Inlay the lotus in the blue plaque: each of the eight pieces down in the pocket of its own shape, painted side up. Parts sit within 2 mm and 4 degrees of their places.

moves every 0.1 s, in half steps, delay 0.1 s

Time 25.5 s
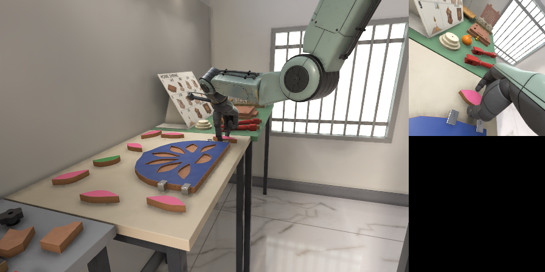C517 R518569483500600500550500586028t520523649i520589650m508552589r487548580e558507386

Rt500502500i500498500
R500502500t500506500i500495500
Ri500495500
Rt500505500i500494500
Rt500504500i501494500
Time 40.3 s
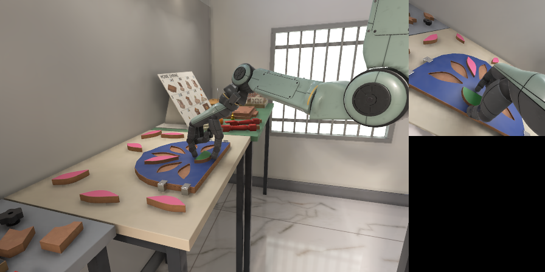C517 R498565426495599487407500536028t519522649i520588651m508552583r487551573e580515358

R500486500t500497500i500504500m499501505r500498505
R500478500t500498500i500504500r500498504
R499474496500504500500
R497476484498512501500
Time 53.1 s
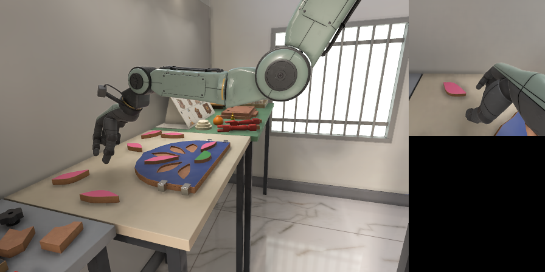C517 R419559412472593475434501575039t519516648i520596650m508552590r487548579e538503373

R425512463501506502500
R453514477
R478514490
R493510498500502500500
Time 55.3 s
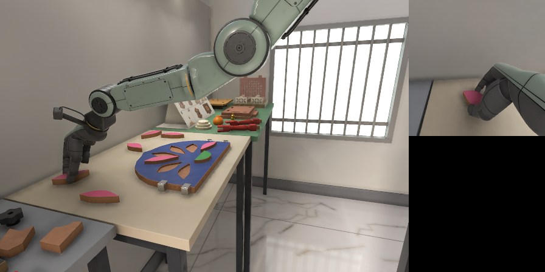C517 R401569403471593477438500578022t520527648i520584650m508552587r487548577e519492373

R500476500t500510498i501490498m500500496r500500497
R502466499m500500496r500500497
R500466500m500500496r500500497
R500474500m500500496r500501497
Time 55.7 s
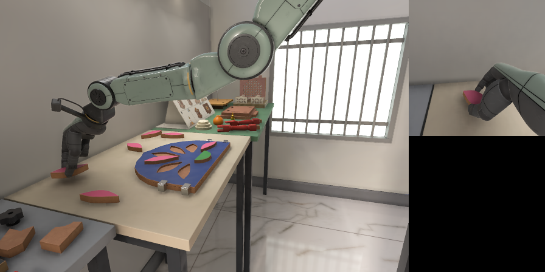C517 R401562403471593477438500578021t519528648i520583650m508552581r487548573e521494372

R500488500
R500496500m500500497r500501497
hold
Rm500501498r500501498
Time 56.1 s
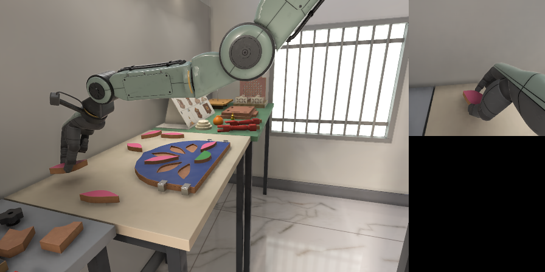C517 R401561403471593477438500578021t519528648i520583650m508552578r487550570e522494372

hold
R505496503500504500500m500501499r500502499
R515492508500510500500
R535490518500524500500
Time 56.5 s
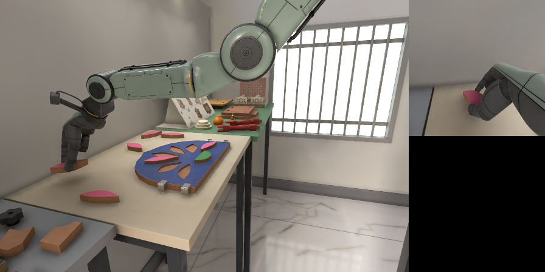C517 R402560404470593477440500580022t519528648i520583650m508554576r487551568e522494372

R555486528500540500500
R574488539500554500500
R584490546500562500500
R591496548502566499500
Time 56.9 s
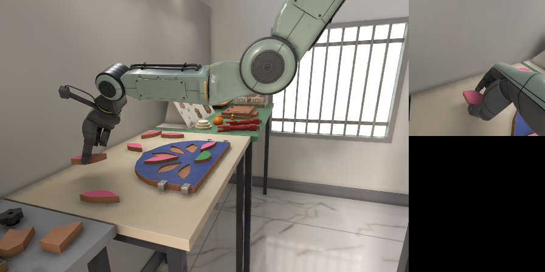C517 R415557411464593488469500595022t519528648i520583650m508554576r487552568e531500369

R592500550502568499500
R590502551499570498500
R590500551499570498500
R590500551501570497500
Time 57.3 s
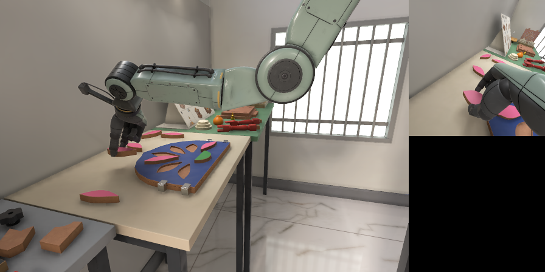C517 R435557423462592507519501598022t519528648i520583650m508554576r487552568e538504367

R590502551501570497500
R588500552499570498500
R588500552499570498500
R588502552499568496500
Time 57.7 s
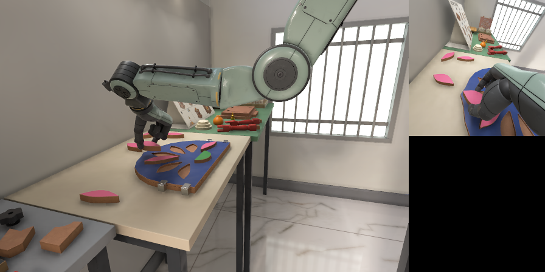C517 R455557435470592524566501575022t519528648i520583650m508554576r487552568e537504369

R589500553501568496500
R589502553501570497500
R584504553499568498500
R572510546499558498500
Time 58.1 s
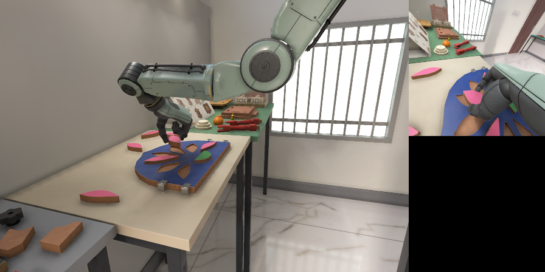C517 R475557447487592536594501533022t519528648i520583650m508554576r487552568e533500376

R558516536499546498500
R537518524499530498500
R518514511499514498500
R507508502
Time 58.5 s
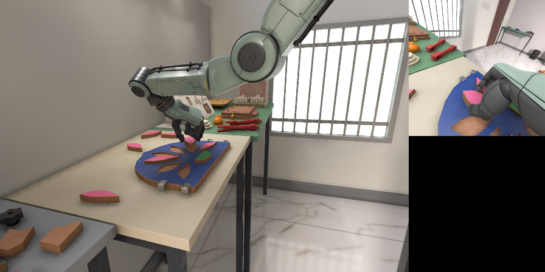C517 R486561454498593538600500504022t519528648i520583650m508554576r487552568e530496384

R503504501500502500500
hold
hold
R500500500t502510498
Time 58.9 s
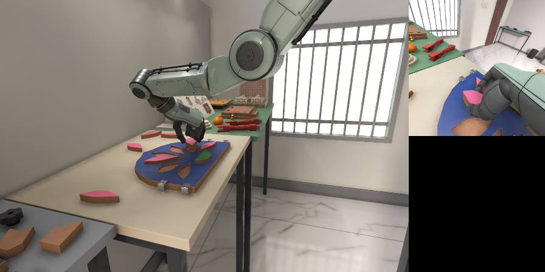C517 R486562454499593538600500503022t519528648i520583650m508554576r487552568e529495385

hold
hold
R500504500
R501510502
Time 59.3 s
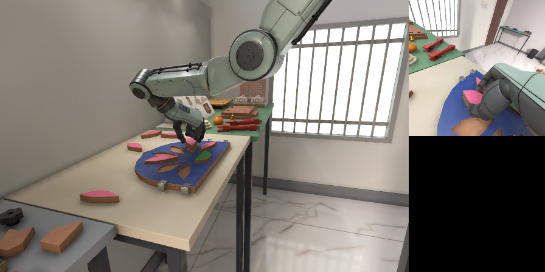C517 R486562454499593538600500503021t520528648i520583650m508554576r487552568e529495385

R501512502
R500510500
R500508500
R500504500
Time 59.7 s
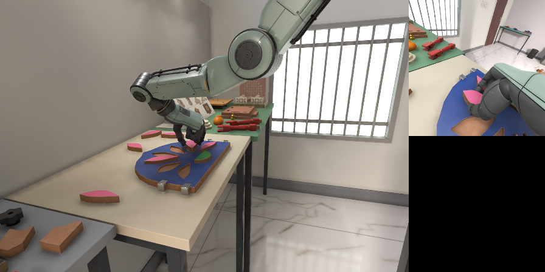C517 R486564455499593538600500503021t520528648i520583650m508554576r487552568e528494386

R500502500
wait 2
Rt500507499i501493499
R500502500t500502500i500497500
Rt500499500i500501500
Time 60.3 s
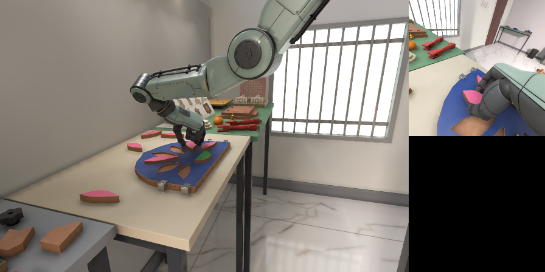C517 R486565455499593538600500503022t520528648i520584650m508554576r487552568e528494386

hold
Rt500499500
Rt500499500i500501500
Rt500497500i500503500
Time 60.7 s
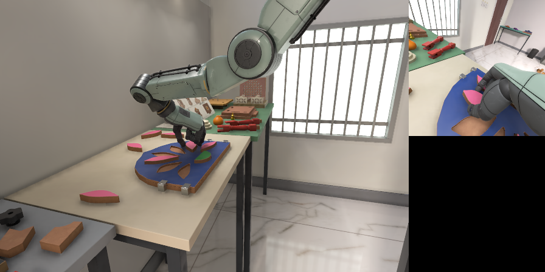C517 R486565455499593538600500503024t520527648i520585650m508554576r487552568e528494386

Rt500496500i500503500
Rt500496500
R500498500i500500499
R500492500t500494500i500504500m500499504r500499503
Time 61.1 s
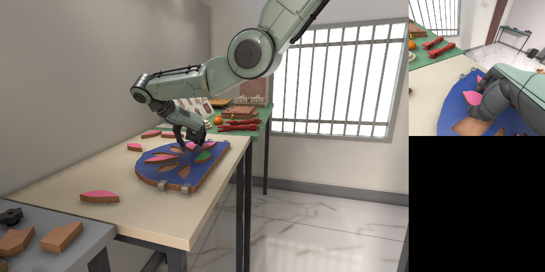C517 R486565455499593538600500503029t520523648i520588650m508554576r487552568e528494386

R500486500t500492500i500508500m500498508r500499506
R502478499t500495500m500498509r500499506
R500474500m500500507r500499506
R500476500m500501505r500498505
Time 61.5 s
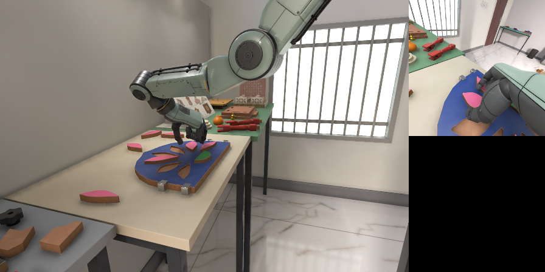C517 R486561455499593538600500503038t520516648i520596650m508551585r487551574e529495385

R500482500r500498504
Rm500500502r500499503
R500498500
hold
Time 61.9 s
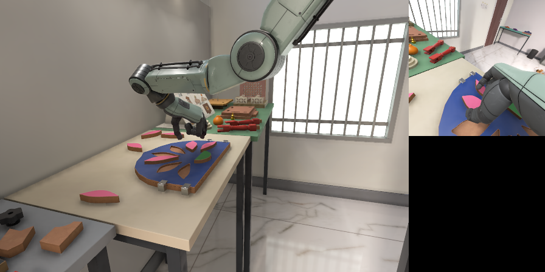C517 R486558455499593538600500503039t520516648i520596650m508552589r487548579e529495385

hold
hold
B507500500
B519500500
B532500500
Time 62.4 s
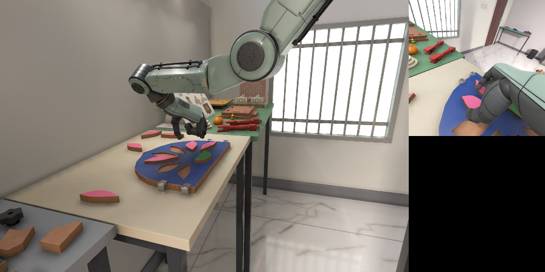C517 R486558455499593538600500503039t520516648i520596650m508552589r487549580e529495386

B542500500
B549500500
B552500499
B552500499
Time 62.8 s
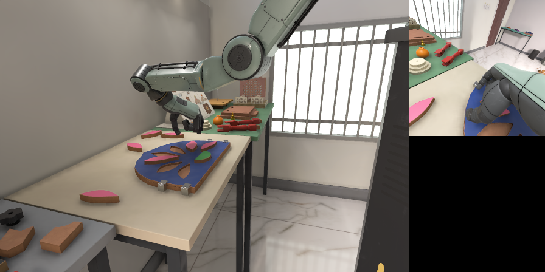C517 R482558473499593538600500503039t520516648i520596650m508552589r487549580e525495403

B548500500
B540500500
B530500500
B518500500
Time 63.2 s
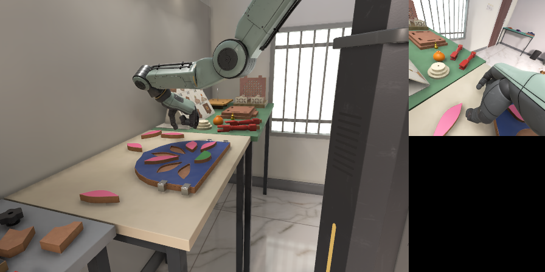C517 R478559493499593537600500503039t520516648i520596650m508552589r487549580e521495423

hold
hold
hold
hold
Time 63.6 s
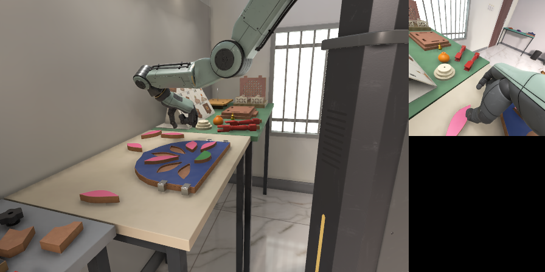C517 R477558497499593538600500503039t520516648i520596650m508552589r487549580e520495428

hold
hold
hold
hold
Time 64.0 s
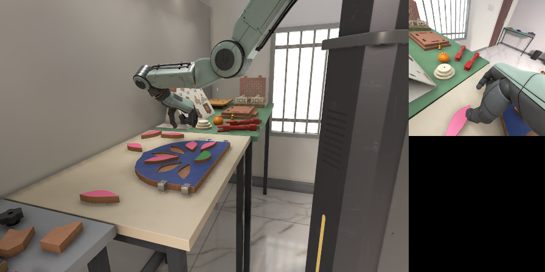C517 R477558498499593538600500503039t520516648i520596650m508552589r487549580e520495428

R494500496500498500500
R487500492498492501500
R469498481498482501500
R447498467496472499500
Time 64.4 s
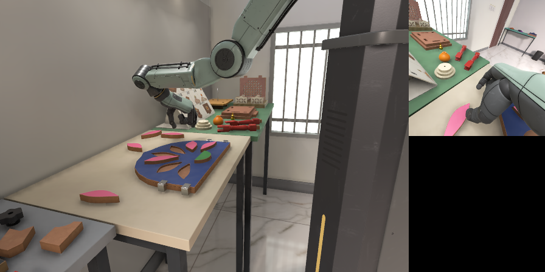C517 R475558496498593537600500506039t520516648i520596650m508552589r487549580e520495427

R428500452496462499500
R415500443494454500500
R410500443493452498500
R408498443493452498500
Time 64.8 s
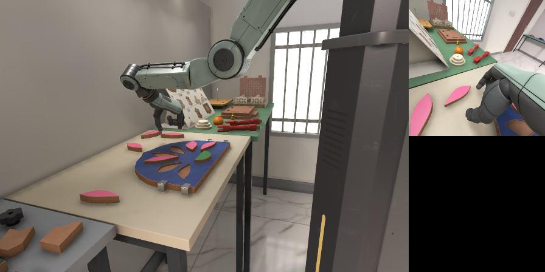C517 R460558486489594532595500533039t520516648i520596650m508552589r487549580e517496421

R408500443493452498500
R409502445495452497500
R421508452495458497500
R439514461495468497500
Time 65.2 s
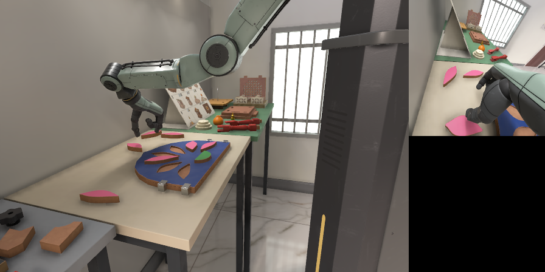C517 R437559472482596521574499567039t520516648i520596650m508552589r487549580e509492414

R461516477497480499500
R482514489498490501500
R494508496
R500504500
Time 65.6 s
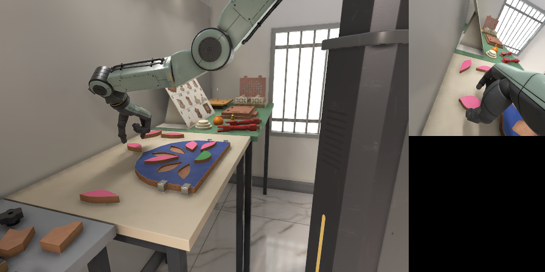C517 R430562467481597517565500576039t520516648i520596650m508552589r487549580e507490413

hold
hold
R500500500500498500500
hold
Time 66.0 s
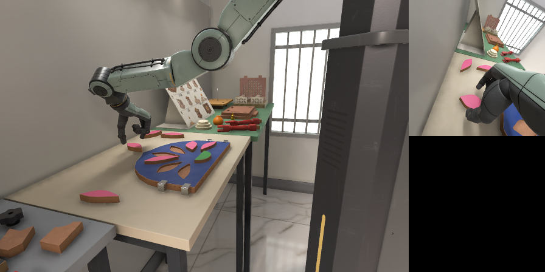C517 R430562467480597516564500577039t520516648i520596650m508552589r487549580e507490413

hold
R501512502t500502500i500498500
R501526502t500505500i500495500
R501528502
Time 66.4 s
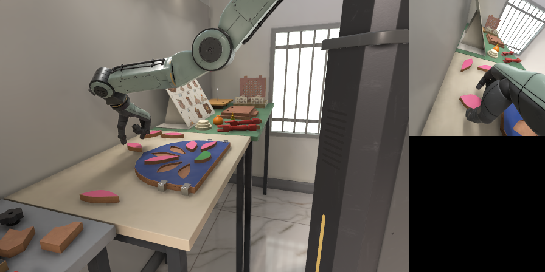C517 R430563467480597516564500577038t520516648i520596650m508552589r487549580e507490413

R500522500t500504500i500495500
R500512500t500503500i500496500
R500504500t500503500i500496500
R500500500t500503500i500496500
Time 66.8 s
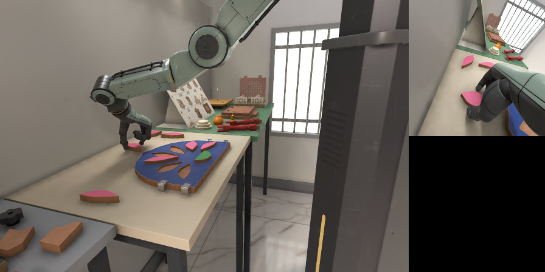C517 R430568467480597516564500577030t520522648i520589650m508552589r487549580e505488413

Rt500503500i500496500
Rt500503500i500496500
R500500500t500503500i500496500
Rt500503500i500496500
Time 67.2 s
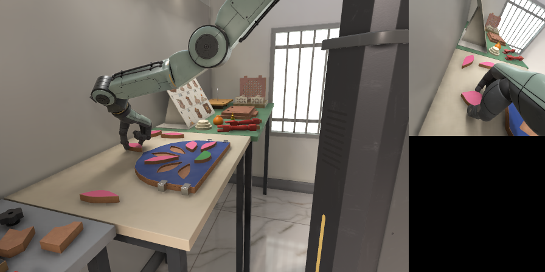C517 R430568467480597516564500577024t520525648i520585650m508552589r487549580e505488413

R500500500t499500500i500499500
Rt500504499i500496499m500500499r500500499
R500496500t501508499i501492499m500500496r500500496
R500488500t501509498i501491498
R500476500t500510498i501490498m500500496r500500496
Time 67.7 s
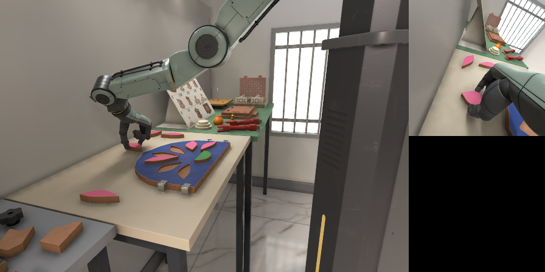C517 R430568467480597516564500577022t520527648i520583650m508552586r487549577e505488413

R500466500t500510499m500500496r500500497
R502468499m500500496r500500497
R502476499m500500496r500501497
R500486500
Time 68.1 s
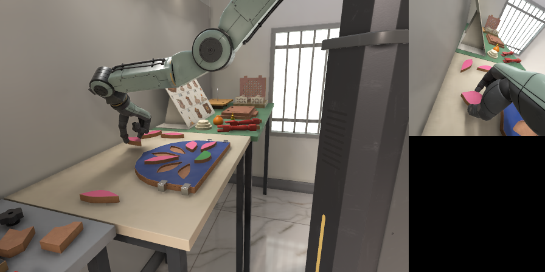C517 R430561467480597516564500577021t519527649i520582650m508552581r487549572e507490413

Rm500500496r500501497
hold
Rm500501498r500501497
hold
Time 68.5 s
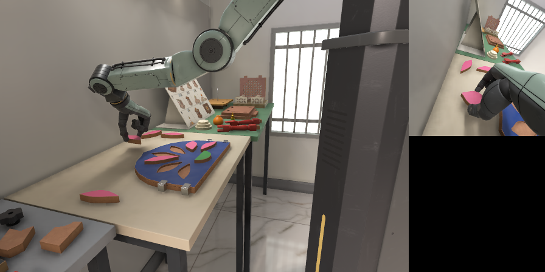C517 R430560467480597516564500577021t519527649i520582650m508552577r487550570e507490412

R503496495500496500500m500502499r500501498
R507494489500492500500
R518492477500484500500
R526490469500474500500
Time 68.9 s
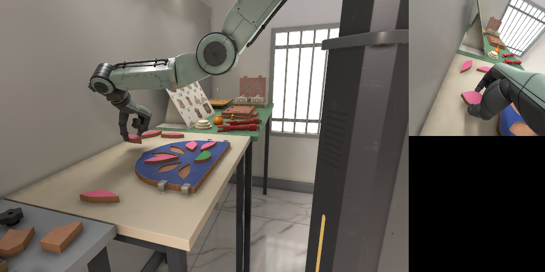C517 R431559466479597515560500580022t519527649i520582650m508554576r487551567e510492412

R530490463500470500500
R534492455500464500500
R538496450500458500500
R542498447501456502500
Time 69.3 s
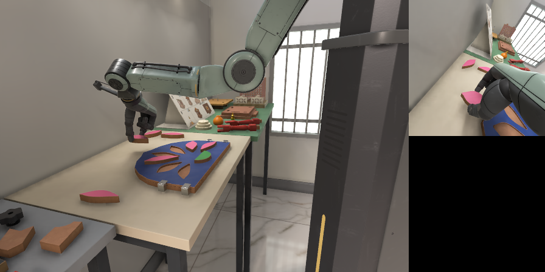C517 R438557456476597509538500592022t519527649i520582650m508554576r487551567e525503406

R546496441501452502500
R550498433500446500500
R553500428500442500500
R556502421500436500500
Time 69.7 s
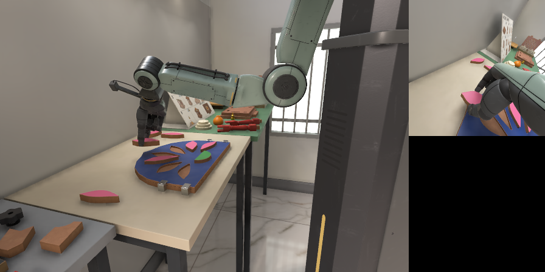C517 R448557442474597500501500600022t519527649i520582650m508554576r487551567e548512401

R561502415500432500500t501511498r500501500
R562504413498430501500
R561506415498430501500
R553512424498438501500
